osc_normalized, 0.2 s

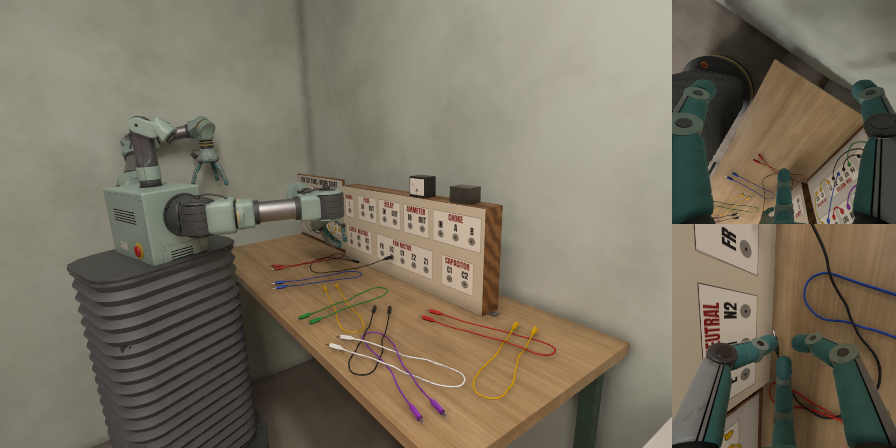R 549 -301 930, 37 -46 -81, -51 62 -59, 19, tips 0 -17 147, 15 9 147, -15 9 147. L 443 335 1151, 5 5 -100, 74 67 7, 142, tips 0 82 147, 71 -41 147, -71 -41 147. Base. Camera -491 -1162 1330, 74 63 -24, 63 -77 -6

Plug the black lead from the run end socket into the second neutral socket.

[0.106, 0.247, -0.060, 0.017, 0.016, -0.164, 0.74, 0.000, 0.000, 0.000, 0.000, 0.000, 0.000, 0.000, 0.000, 0.000, 0.000, 0.000, 0.000, 0.000, 0.000, 0.000, -1.00, 0.000, 0.000, 0.000, 0.000, 0.000, 0.000, 0.000, 0.000, 0.000, 0.000, 0.000, 0.000]
